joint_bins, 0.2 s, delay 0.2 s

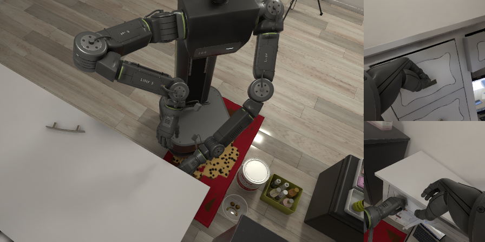R joints 124 61 -135 138 51 -81 131, 440 -258 281, 15 13 -98, 71 -70 1, 34, tips 13 16 105, 18 62 105, 3 62 105, -11 63 103, -23 65 92. L joints 58 -10 -108 45 -133 -12 -127, 490 -265 83, -7 -64 -77, -62 63 -47, 0, tips 11 -42 102, 18 -40 105, 4 -51 108, -11 -45 102, -23 -40 92. Torso joints 586. Camera 828 -357 1131, -47 15 -87, 24 97 4

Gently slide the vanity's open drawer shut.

128 128 128 127 128 128 128 108 128 128 128 128 128 128 128 128 128 128 128 128 128 128 128 128 128 128 128 128 128 129 0 124 153 145 130 108 138 128 114 134 127 116 131 126 119 129 128
